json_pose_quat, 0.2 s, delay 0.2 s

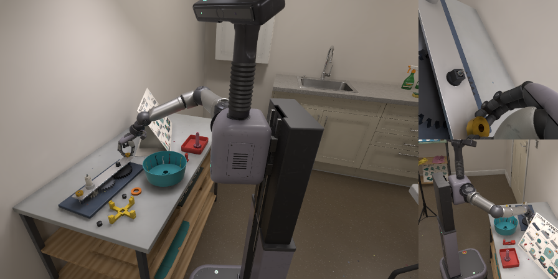R 531 -330 81, -1 2 -100, 98 18 0, 19, tips 13 22 104, 20 53 106, 5 54 105, -8 36 47. Base. Camera 136 623 688, 0 -88 -47, -100 -1 3
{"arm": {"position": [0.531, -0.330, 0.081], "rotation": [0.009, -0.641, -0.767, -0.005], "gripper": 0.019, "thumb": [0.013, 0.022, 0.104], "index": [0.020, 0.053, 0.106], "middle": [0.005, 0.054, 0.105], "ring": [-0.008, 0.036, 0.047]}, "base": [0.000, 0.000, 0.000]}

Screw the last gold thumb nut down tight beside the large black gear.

{"arm": {"position": [0.531, -0.329, 0.077], "rotation": [0.001, -0.782, -0.623, 0.000], "gripper": 0.003, "thumb": [0.017, 0.051, 0.092], "index": [0.017, 0.036, 0.100], "middle": [0.005, 0.040, 0.099]}}
